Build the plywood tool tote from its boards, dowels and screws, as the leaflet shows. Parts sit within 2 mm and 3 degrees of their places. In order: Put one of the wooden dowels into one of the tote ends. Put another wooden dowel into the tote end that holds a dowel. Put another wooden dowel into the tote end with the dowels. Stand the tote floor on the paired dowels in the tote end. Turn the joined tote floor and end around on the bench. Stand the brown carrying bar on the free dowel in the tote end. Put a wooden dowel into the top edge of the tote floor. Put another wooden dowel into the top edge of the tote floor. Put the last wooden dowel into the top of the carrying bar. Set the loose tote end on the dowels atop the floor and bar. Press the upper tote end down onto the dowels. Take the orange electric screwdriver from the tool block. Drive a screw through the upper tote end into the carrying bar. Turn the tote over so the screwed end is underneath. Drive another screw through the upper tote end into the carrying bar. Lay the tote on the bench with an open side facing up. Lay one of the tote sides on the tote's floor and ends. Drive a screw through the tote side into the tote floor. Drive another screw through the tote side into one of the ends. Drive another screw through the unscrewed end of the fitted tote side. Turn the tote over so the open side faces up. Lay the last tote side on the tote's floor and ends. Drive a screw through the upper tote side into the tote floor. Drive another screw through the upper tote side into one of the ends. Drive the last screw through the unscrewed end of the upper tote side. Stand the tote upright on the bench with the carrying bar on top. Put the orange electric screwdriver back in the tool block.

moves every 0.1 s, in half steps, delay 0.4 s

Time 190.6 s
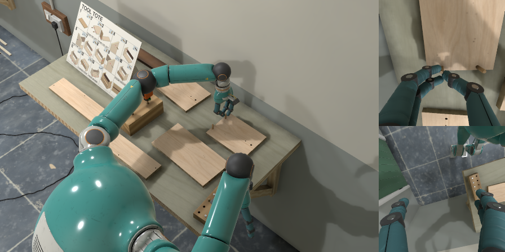C549 R529820443500600500449500586126t500425646i512574647m488574647e499787379 L528892607506600500424504435000t500509645i512491647m488497645e451835599

hold
L498508502
hold
L498508504
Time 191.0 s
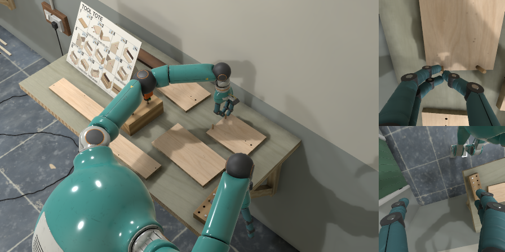C549 R529820443500600500449500586126t500425646i512574647m488574647e499787379 L529892607506600500424504435000t500509645i512491647m488497645e451835599

hold
hold
L500508502
hold
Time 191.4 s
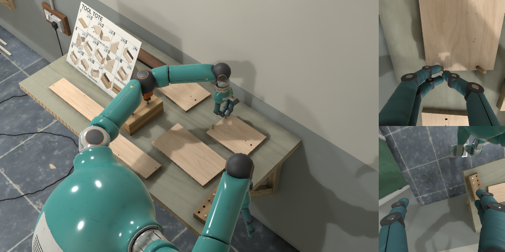C549 R529820443500600500449500586126t500425646i512574647m488574647e499787379 L528892607506600500424504435000t500509645i512491647m488497645e451835599

hold
hold
hold
hold
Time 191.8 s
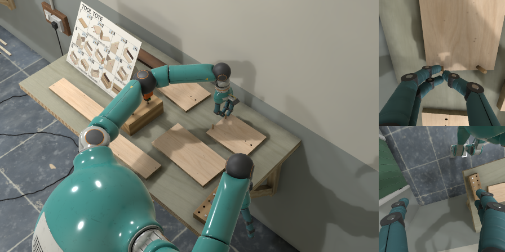C549 R529820443500600500449500586126t500425646i512574647m488574647e499787379 L529892607506600500424505435000t500509645i512491647m488497645e451835599

hold
hold
hold
hold
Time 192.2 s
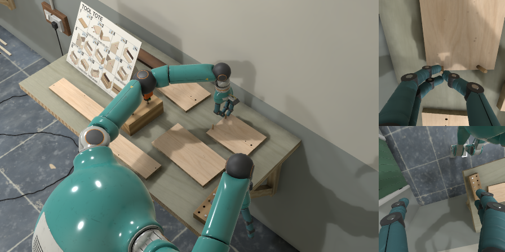C549 R529820443500600500449500586126t500425646i512574647m488574647e499787379 L529892607506600500424505435000t500509645i512491647m488497645e451835599

hold
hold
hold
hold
